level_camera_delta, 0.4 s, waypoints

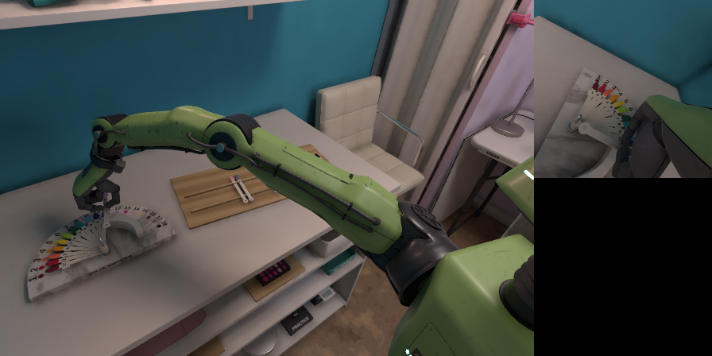R -378 568 543, 15 99 7, -94 16 -29, 0, tips 18 35 107, 19 55 108, 7 43 71, -10 40 63. Base. Camera 659, 3 64 77, 100 -4 0

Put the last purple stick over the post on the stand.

R493507486498503503500t500501499i500499500m500500500r500500500 B499500500
